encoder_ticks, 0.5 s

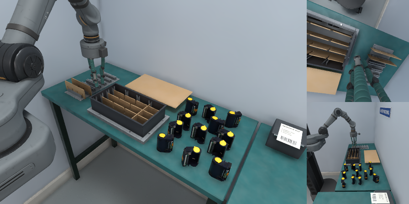R joints -35 15 40 102 -12 44 128, 548 221 113, 0 0 -100, -87 48 0, 28. Torso joints 799. Base. Camera -11 -466 613, 68 45 -58, 57 -82 4
1650,2216,2508,3210,1916,2543,3505,28,799,0,0,2048

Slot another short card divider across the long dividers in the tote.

1563,2201,2601,3024,1891,2653,3817,28,799,0,0,2048
